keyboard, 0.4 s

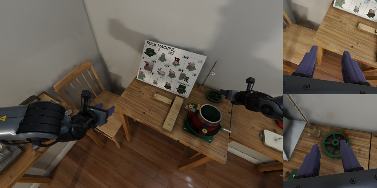R 509 569 444, 7 64 76, 100 0 -10, 42. L -160 477 279, 21 67 71, 96 0 -28, 50. Base. Camera 715, 0 80 60, 100 0 0

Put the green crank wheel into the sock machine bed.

R> d12 f58 w44
